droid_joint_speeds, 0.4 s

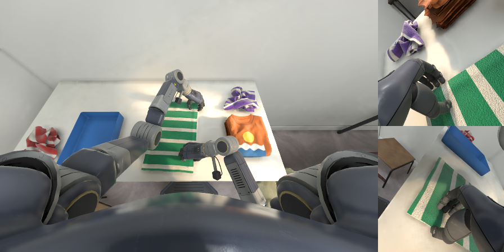R joints -16 -18 -6 117 36 -80 -64, 243 -4 17, 1 9 -100, 9 99 9, 36, tips 15 22 124, 21 72 126, 4 72 125, -13 73 122, -28 75 109. L joints -15 49 -4 40 -143 82 100, 552 -36 16, 1 4 -100, 8 100 4, 36, tips 15 -21 124, 21 -72 125, 4 -72 125, -13 -73 122, -28 -75 109. Torso joints 604. Base. Head 0 62. Camera 94 -1 646, 47 0 -88, 0 -100 0

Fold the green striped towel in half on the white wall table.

[0.00, 0.01, -0.01, 0.00, 0.00, 0.00, 0.01, 0.71, 0.000, 0.010, -0.002, 0.000, -0.014, -0.001, 0.000, -0.011, -0.001, 0.000, -0.013, 0.000, 0.000, -0.012, 0.000, 0.01, 0.00, 0.00, 0.00, 0.00, 0.00, -0.01, 0.70, 0.000, -0.010, 0.000, -0.001, 0.012, 0.000, 0.000, 0.012, -0.001, 0.000, 0.010, 0.000, 0.001, 0.011, 0.001, -0.001, 0.000, 0.000, 0.000, 0.00, 0.00]
